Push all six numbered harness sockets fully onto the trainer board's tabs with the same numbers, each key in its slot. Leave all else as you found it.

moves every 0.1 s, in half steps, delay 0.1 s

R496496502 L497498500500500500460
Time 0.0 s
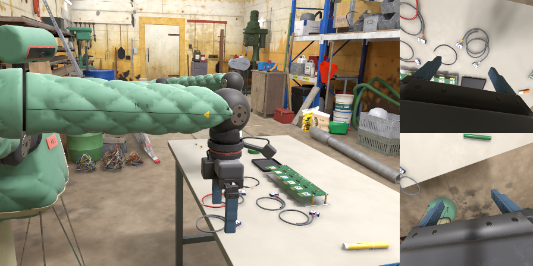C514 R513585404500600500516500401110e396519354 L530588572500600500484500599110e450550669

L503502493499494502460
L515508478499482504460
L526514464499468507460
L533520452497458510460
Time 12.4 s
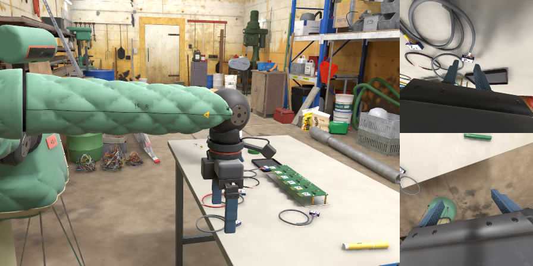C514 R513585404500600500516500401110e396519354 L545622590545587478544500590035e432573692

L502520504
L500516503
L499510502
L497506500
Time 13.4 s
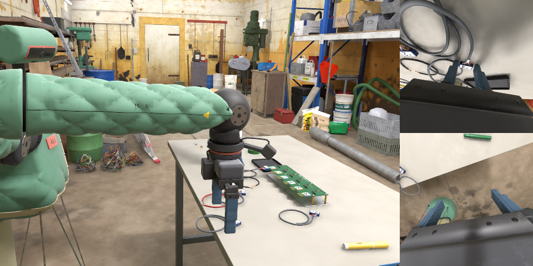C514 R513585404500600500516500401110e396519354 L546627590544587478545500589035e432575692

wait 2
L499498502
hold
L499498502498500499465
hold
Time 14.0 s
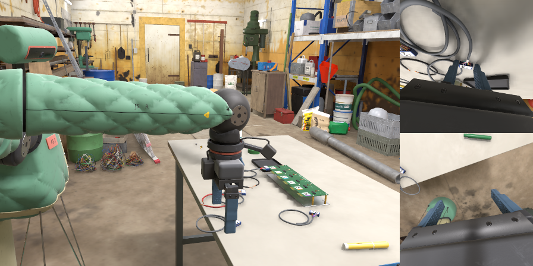C514 R513585404500600500516500401110e396519354 L546627590544587478545500589035e432575692

L497496500500500500500
hold
L499496502
L499480502
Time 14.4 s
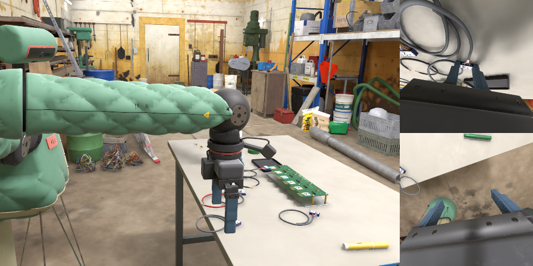C514 R513585404500600500516500401110e396519354 L546627590545587477545500589029e432576692

L497458500
L493430497e507474495
L488410493e509460495
L476396486500496500500e509452495
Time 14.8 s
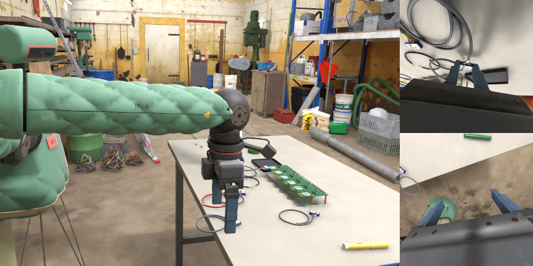C514 R513584404500600500516500401110e396519354 L545616590545586477545500589029e432569693

L462392477500492500500e510458490
L449388467500490500500e508448491
R496498502 L434406460499486502500e509454489
L428412455499486502500e510458488
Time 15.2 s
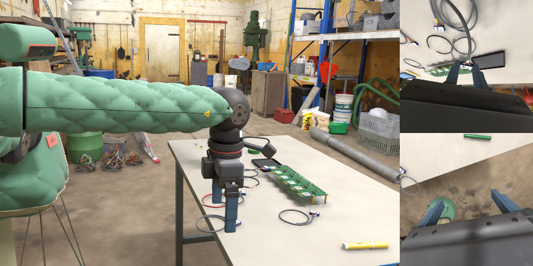C514 R513584404500600500516500401110e396519354 L538596585546586480540500591029e432560693

L425410453500486500500e512448482
L424422454500486500500
L428428455500488500500
L442434464499492502500
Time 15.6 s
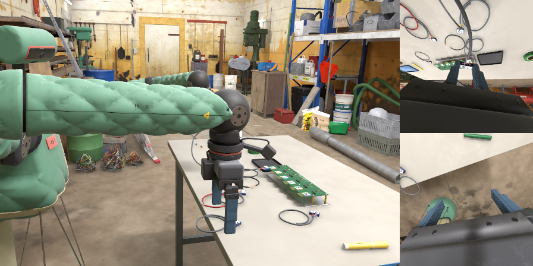C514 R513585404500600500516500401110e396520354 L522578575548586485530500595029e432550691

L454452474499494502500
L471468485500496500500
hold
L497498500
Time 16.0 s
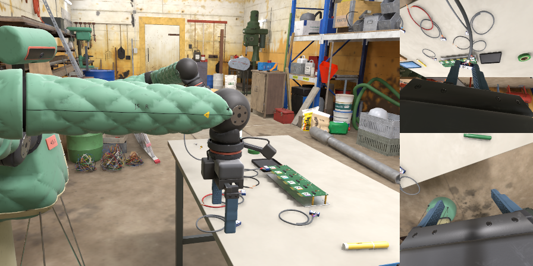C514 R513585404500600500516500401110e396519354 L513568569549586487525500597029e433543688

hold
hold
hold
hold
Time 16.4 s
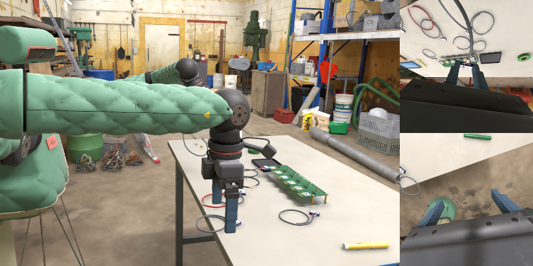C514 R513585404500600500516500401110e396519354 L513568568549586487525500597029e433543688

hold
hold
hold
hold
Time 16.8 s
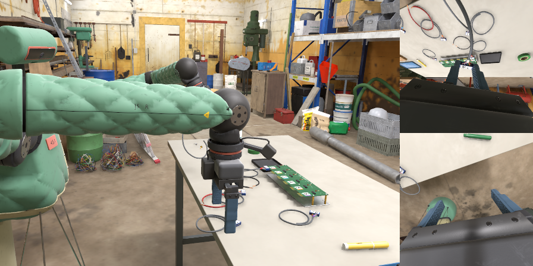C514 R513585404500600500516500401110e396519354 L513568568549586487525500597029e433543688

hold
hold
hold
hold
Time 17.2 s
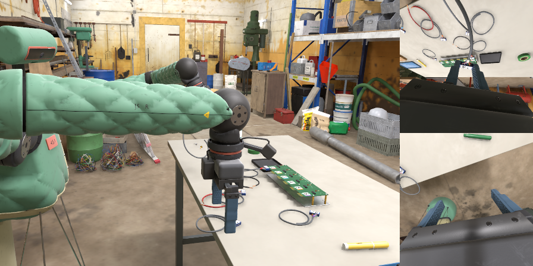C514 R513585404500600500516500401110e396519354 L513568568549586487525500597029e433543688

hold
hold
L517498485500496500500
L541500469500494500500e542492454
L564504449500490500500
